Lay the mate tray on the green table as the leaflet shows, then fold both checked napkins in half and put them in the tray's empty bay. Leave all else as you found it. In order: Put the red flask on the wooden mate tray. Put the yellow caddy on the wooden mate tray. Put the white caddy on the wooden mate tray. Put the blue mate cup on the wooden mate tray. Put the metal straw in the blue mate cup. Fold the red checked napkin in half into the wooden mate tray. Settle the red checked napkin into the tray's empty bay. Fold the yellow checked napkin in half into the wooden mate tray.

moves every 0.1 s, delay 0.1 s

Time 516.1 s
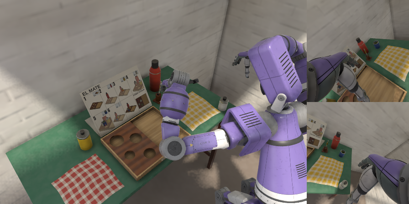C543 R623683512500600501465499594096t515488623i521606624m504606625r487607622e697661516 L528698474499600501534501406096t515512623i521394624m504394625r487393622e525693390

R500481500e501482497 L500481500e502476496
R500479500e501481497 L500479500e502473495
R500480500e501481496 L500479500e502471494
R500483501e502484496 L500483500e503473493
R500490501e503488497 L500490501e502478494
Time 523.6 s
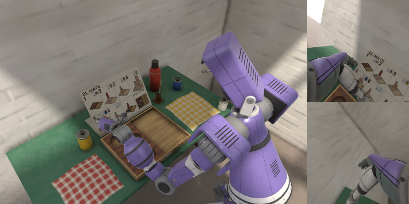C543 R590744598415526545547500588096t515488623i521606624m504606625r487607622e644741486 L442729456501550587600500498096t515511623i521395624m504395625r487394622e518746375

B509530538
B508528535
B507524531
B506520525
B505516520
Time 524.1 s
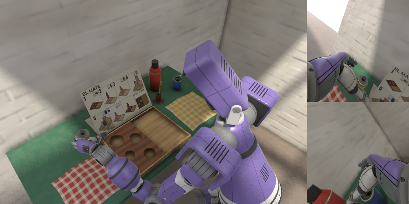C543 R549744587410526534535500594096t515488623i521606624m504606625r487607622e620741483 L422729426490549586599500512096t515511623i521395624m504395625r487394622e509746357

B503511514
B502506509
hold
hold
hold
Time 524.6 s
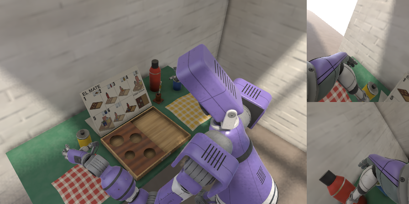C543 R539744583408526530531500595096t515488623i521606624m504606625r487607622e614741482 L418729417487550586599500515096t515511623i521395624m504395625r487394622e507746353

hold
hold
hold
Re489506494
Re477511489
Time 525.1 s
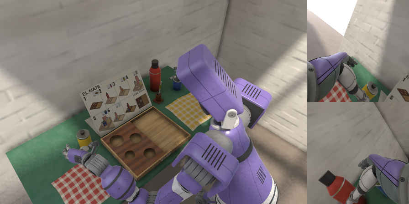C543 R539744583408526530531500595096t515488623i521606624m504606625r487607622e613742481 L418728417487550586599500515096t515511623i521395624m504395625r487394622e507746353

Re470512487
Re467510487
R500500500e464507487
Re461504488
Re459500490
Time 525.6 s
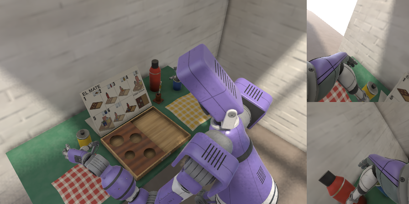C543 R539743583408526530531500595096t515488623i521606624m504606625r487607622e595746474 L418728417487550586599500515096t515511623i521395624m504395625r487394622e507746353

Re458497492
R500500500e457493494
Re458488496
Re458483498
Re460480501
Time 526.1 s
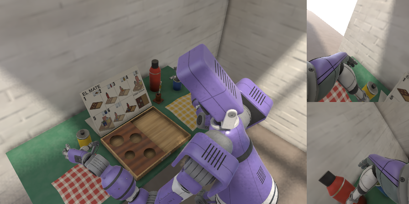C543 R539743583408525530531500595096t515488623i521606624m504606625r487607622e573742471 L418728417487550586599500515096t515511623i521395624m504395625r487394622e507746353

Re467481502
hold
hold
hold
hold
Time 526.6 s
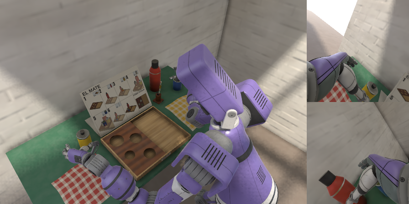C543 R539744583408526530531500595096t515488623i521606624m504606625r487607622e565737471 L418728417487550586599500515096t515511623i521395624m504395625r487394622e507746353

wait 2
R501498501500501502500
R502494503500501504500
R504490504499502507500e504501502
R506487505499503510500e508503502
R507483505499503513500e509505502
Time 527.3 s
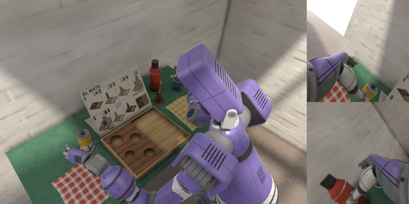C543 R540740584407519532533503594096t515488623i521606624m504606625r487607622e566737472 L418728417487550586599500515096t515511623i521395624m504395625r487394622e507746353

R508480506499502516500e511505503
R509477506498502518500e513505503
R510474505497502521500e515506503
R510472505497501524500e516506503
R510471504496500526500e518507503
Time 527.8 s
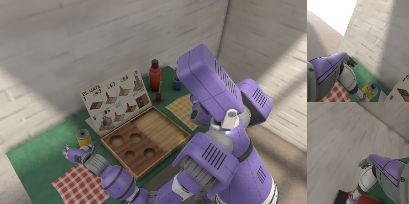C543 R545727587407489536534518592096t515488623i521606624m504606625r487607622e573740474 L418728417487550586599500515096t515511623i521395624m504395625r487394622e507746353

R511469502495498529500e520506504
R511470500493496532500e521507503
R510472500491494533500e523506503
R509474499489492535500e525506504
R509478498488489536500e525504503
